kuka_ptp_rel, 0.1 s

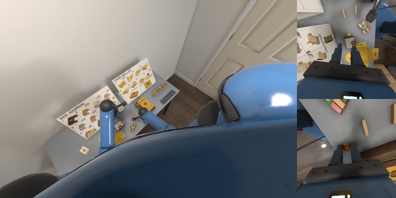R joints -27 -7 84 0 -78 108, 346 -81 17, 0 0 -100, 99 15 0, 26. L joints -19 -4 117 0 -109 110, 402 105 217, 8 -3 -100, -100 -2 -8, 30. Torso joints 845. Base. Camera 90 -23 951, 43 -17 -89, -37 -93 0

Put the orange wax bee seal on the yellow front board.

R: PTP_REL {A1 0.02, A2 -0.42, A3 1.90, A4 0.01, A5 -1.50, A6 -0.52}
R: GRIP(0.0)
